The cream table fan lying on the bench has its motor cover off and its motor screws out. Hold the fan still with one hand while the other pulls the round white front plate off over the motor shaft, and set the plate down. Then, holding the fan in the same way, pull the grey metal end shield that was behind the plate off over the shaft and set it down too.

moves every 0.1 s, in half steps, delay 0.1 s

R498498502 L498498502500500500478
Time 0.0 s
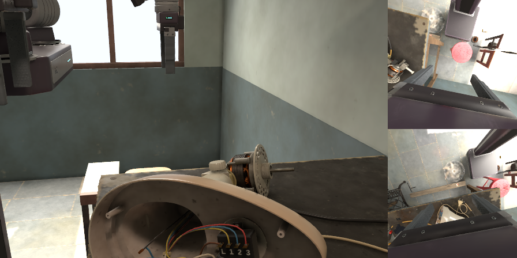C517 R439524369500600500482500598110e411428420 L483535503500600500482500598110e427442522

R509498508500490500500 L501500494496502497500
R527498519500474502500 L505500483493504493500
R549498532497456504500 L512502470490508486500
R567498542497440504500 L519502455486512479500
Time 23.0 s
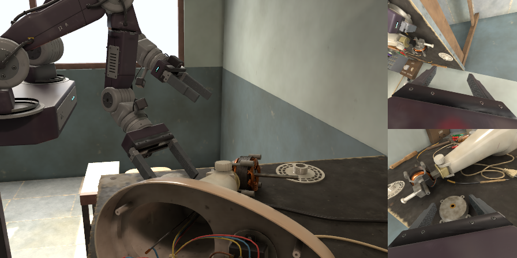C517 R492588433558558443430500429096e453485472 L508553499576551461538514592090e422464531

hold
R498498500
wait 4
R500500500 L498498498
hold
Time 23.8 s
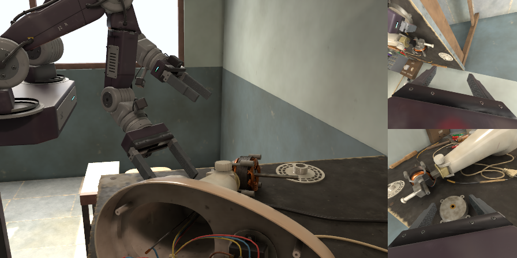C517 R492588433558558443430500429096e453485472 L508553499576551461538514592090e422464531

hold
hold
R498476502
R495450503
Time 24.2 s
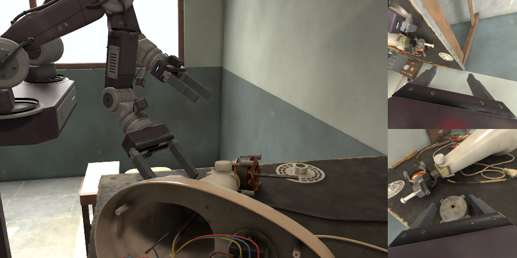C517 R493587433558558443430500429096e452483472 L508553498576551461538514592090e422464531

R495426503
R493414505
R493408505
R493410505
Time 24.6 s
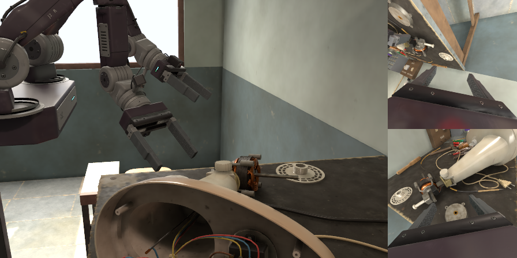C517 R492573434558559443430500428096e444472469 L508553498576551461538514592090e422464531

R495424503
R498442502
R498468502
hold
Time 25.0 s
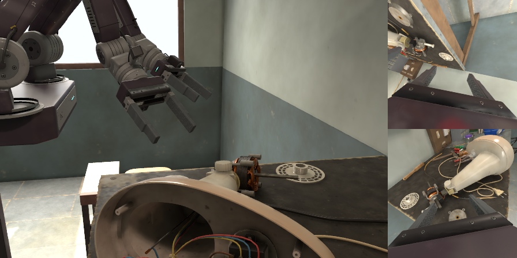C517 R491558435558559443430500429096e429460463 L508553498576551461538514592090e422464531

R500498500
hold
R498498500
hold
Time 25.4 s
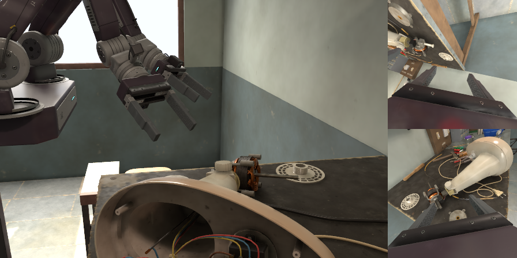C517 R491558434558558443430500429096e429460463 L508553498576551461538514592090e422464531

hold
hold
hold
hold
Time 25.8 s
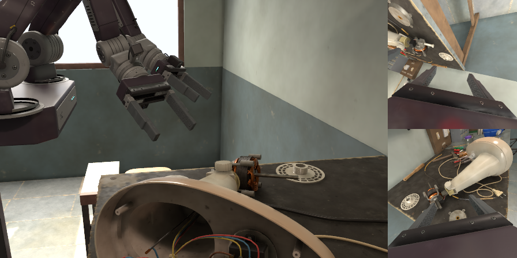C517 R491558434558558443430500429096e429460463 L508553498576551461538514592090e422464531

hold
hold
hold
hold
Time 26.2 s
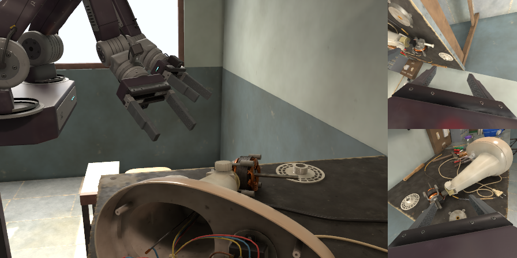C517 R491558434558558443430500429096e429460463 L508553498576551461538514592090e422464531

done
